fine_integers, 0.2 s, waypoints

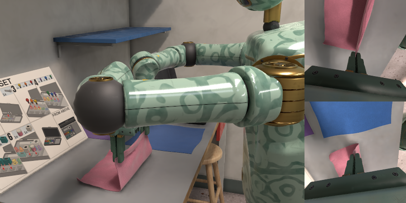R 474 -78 90, 0 -1 -100, -100 0 0, 3. L 474 132 91, 0 1 -100, -100 0 0, 3. Base. Camera 135 863 469, 30 -91 -27, -95 -31 -1
47390,-7802,9016,22151,-22230,76,305,47449,13156,9078,-22173,22252,109,313,0,0,0

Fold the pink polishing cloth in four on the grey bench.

49668,-7840,8558,22154,-22326,61,647,49720,13153,8615,-22072,22324,148,598,-23,1,2
